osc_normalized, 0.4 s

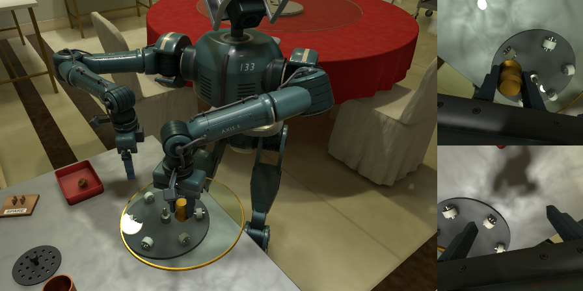R 377 -204 857, 0 0 -100, -89 -46 0, 110. L 517 21 880, 0 -1 -100, 0 -100 1, 34. Base. Camera 1018 291 1491, -76 -27 -60, -33 94 0

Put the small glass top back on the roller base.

[-0.108, -0.517, 0.049, 0.000, 0.000, 0.000, -1.00, -0.254, -0.414, -0.098, 0.000, 0.000, 0.000, 0.68, 0.000, 0.000, 0.000]
